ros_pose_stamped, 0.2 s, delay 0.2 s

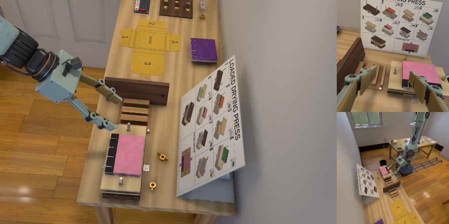R 535 -775 160, -2 -70 -71, -100 2 1, 97. Base. Camera -70 -893 995, 60 -6 -80, 3 -100 10
pose: {position: {x: 0.5348, y: -0.7745, z: 0.1603}, orientation: {x: 0.648, y: -0.659, z: 0.263, w: 0.276}}
gripper: {position: 0.0968}
base: {forward: 0.0000, left: 0.0000, turn_left: 0.000}

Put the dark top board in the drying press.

pose: {position: {x: 0.6311, y: -0.7857, z: 0.1688}, orientation: {x: 0.656, y: -0.666, z: 0.250, w: 0.252}}
gripper: {position: 0.0410}
base: {forward: 0.0000, left: -0.0001, turn_left: 0.000}
